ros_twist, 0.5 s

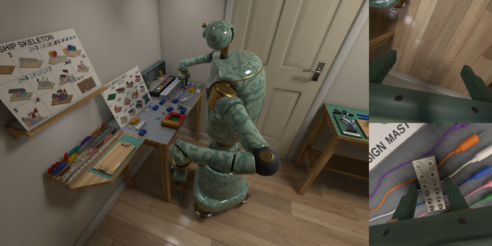R 399 -617 24, 1 0 -100, -54 -84 0, 46. L 216 469 84, 0 0 -100, 0 100 0, 110. Base. Camera 121 941 792, 14 -78 -61, -98 -18 0

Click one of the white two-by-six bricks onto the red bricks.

right_twist: {linear: {x: 0.000, y: 0.001, z: -0.003}, angular: {x: 0.00, y: 0.00, z: 0.00}}
right_gripper: {position: 0.006}
left_twist: {linear: {x: 0.000, y: 0.000, z: 0.000}, angular: {x: 0.00, y: 0.00, z: 0.00}}
left_gripper: {position: 0.110}
cmd_vel: {linear: {x: 0.000, y: 0.000}, angular: {z: 0.000}}
